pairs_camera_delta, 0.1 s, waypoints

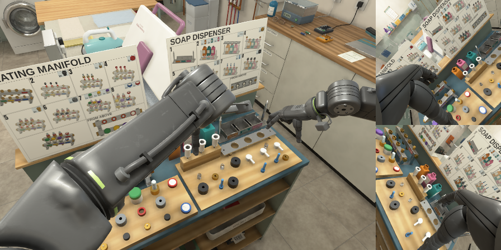R 299 23 748, -1 72 69, -76 -45 46, 81, tips 13 -11 103, 20 89 104, 5 90 105, -9 34 55, -18 33 50. L -1 21 527, -1 72 69, 34 65 -68, 81, tips 13 10 103, 18 -89 104, 3 -90 105, -11 -90 102, -24 -88 86. Base. Camera 794, 1 -72 -69

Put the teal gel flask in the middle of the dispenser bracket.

R: position x=+1 y=+0 z=-1 rotation rx=+0.0 ry=-0.2 rz=+0.1 thumb thumb_x=+0 thumb_y=+0 thumb_z=+0 middle middle_x=-1 middle_y=+0 middle_z=+0 ring ring_x=+0 ring_y=-1 ring_z=+0 little little_x=+0 little_y=+0 little_z=+0 | L: position x=+1 y=+0 z=+0 | base forward=+4 left=+1 turn_left=+0.2
